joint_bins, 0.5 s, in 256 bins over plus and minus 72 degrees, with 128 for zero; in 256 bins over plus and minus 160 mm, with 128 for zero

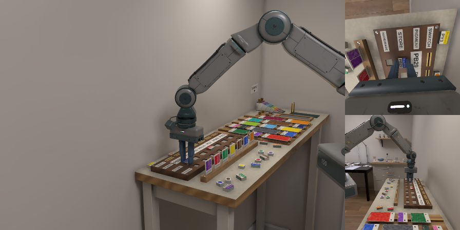R joints 25 48 11 87 -11 46 -60, 612 -180 15, 0 0 -100, 77 -64 0, 20. Torso joints 546. Base. Camera 756 1027 491, -8 -96 -25, -100 9 -2

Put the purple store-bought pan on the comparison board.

128 128 128 128 128 128 128 100 128 128 128 128
